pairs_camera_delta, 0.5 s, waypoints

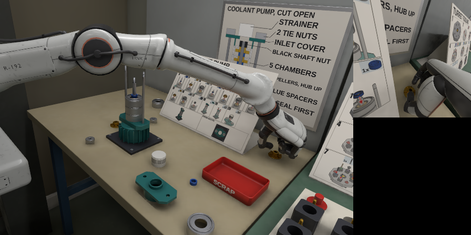R 342 113 858, -3 74 68, 99 12 -10, 13, tips 25 42 154, 24 92 157, 9 61 105, -14 57 94, -30 55 84. Base. Camera 457, 7 -91 -41

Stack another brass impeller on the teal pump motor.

position x=+1 y=+13 z=+5 rotation rx=+0.1 ry=+0.1 rz=-0.1 grip=+1 thumb thumb_x=+0 thumb_y=+0 thumb_z=+0 index index_x=+0 index_y=+0 index_z=+0 middle middle_x=+0 middle_y=+0 middle_z=+0 ring ring_x=+0 ring_y=+0 ring_z=+0 little little_x=+0 little_y=+0 little_z=+0 | base forward=+0 left=+0 turn_left=+0.0
